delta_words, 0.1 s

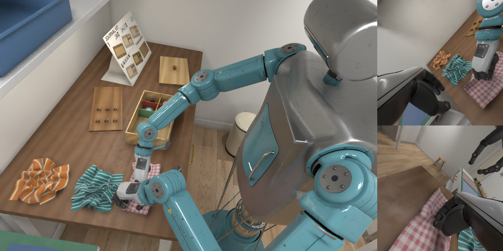R -63 839 497, 0 100 1, -16 1 -99, 0, tips 16 43 122, 20 55 124, 4 54 123. L -75 699 343, 0 100 0, 96 0 -27, 28, tips 15 -25 125, 21 -68 125, 4 -68 125. Base. Camera 853, 10 70 71, 99 -14 0

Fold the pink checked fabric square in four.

R right 1 down 4 away 2 tipaway 0t502518492i499487495m500498499 L left 1 open 1t500500500i500500500m500500500
